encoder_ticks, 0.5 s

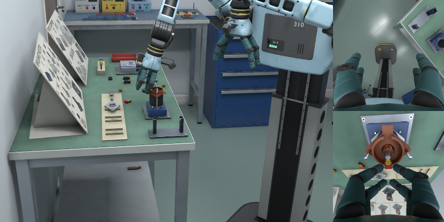R joints -22 147 -8 118 -72 34 173, 446 -408 106, 22 -22 -95, 72 69 1, 18, tips 19 -18 130, 19 17 131, -19 10 128, -19 -11 128. L joints 106 6 -80 84 -75 103 -9, 408 -52 273, 0 0 -100, 0 -100 0, 112, tips 19 66 131, 19 -66 131, -19 -66 131, -19 66 131. Torso joints 746. Base. Camera 1591 556 657, -74 -55 -40, -60 80 2
1796,3718,1955,3393,1229,2436,4017,18,19,-18,130,19,17,131,-19,10,128,-19,-11,128,3259,2114,1141,3000,1198,3223,1947,112,19,66,131,19,-66,131,-19,-66,131,-19,66,131,746,0,0,2048

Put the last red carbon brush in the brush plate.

1813,3713,1956,3396,1235,2451,4008,26,19,-21,131,19,21,131,-19,20,130,-19,-20,130,3259,2114,1141,3001,1198,3223,1948,112,19,66,131,19,-66,131,-19,-66,131,-19,66,131,747,0,0,2048
